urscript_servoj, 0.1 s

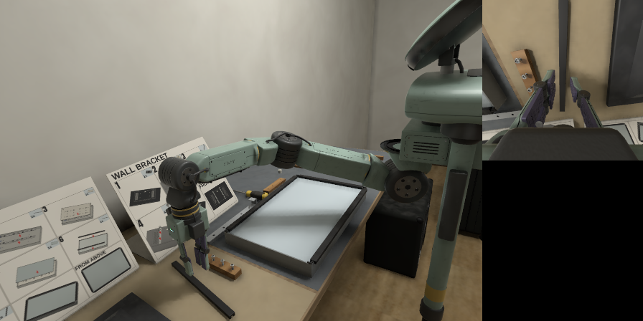R joints -24 108 -93 62 -73 96 96, 588 523 76, 0 0 -100, 17 98 0, 26. Torso joints 547. Base. Camera 109 886 548, 60 -73 -34, -79 -61 -9
servoj([-0.4118, 1.8857, -1.6257, 1.0751, -1.2688, 1.6729, 1.6675])
rq_move(199)
set_torso([0.547])
set_base([0.000, 0.000, 0.0000])

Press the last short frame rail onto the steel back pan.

servoj([-0.4086, 1.8859, -1.6250, 1.0782, -1.2685, 1.6724, 1.6673])
